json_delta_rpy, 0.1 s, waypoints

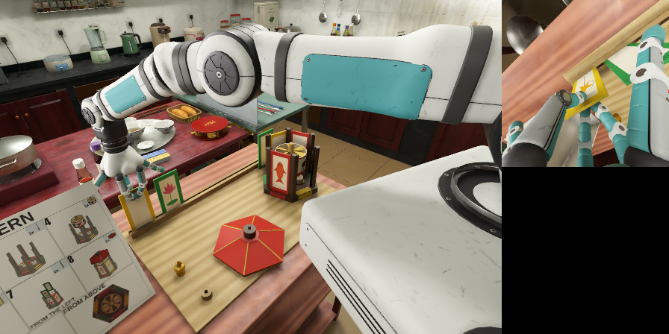R 643 458 155, 0 0 -100, -93 -36 0, 5, tips 0 -10 147, 109 -35 133, 7 8 147, -7 8 148, -112 -36 130. Base. Camera -47 360 642, 77 -29 -56, -38 -93 -3

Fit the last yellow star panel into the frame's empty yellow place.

{"arm": {"position": {"x": 0.1, "y": 0.0, "z": 0.3}, "grip": 0.00, "thumb": {"thumb_x": 0.0, "thumb_y": 6.4, "thumb_z": -2.4}, "index": {"index_x": 0.5, "index_y": -0.5, "index_z": -1.0}, "middle": {"middle_x": -1.9, "middle_y": -1.7, "middle_z": -2.3}, "ring": {"ring_x": 3.3, "ring_y": -3.5, "ring_z": -2.4}, "little": {"little_x": 4.5, "little_y": 1.5, "little_z": 4.0}}, "base": {"forward": -0.4, "left": 0.0, "turn_left": 0.0}}
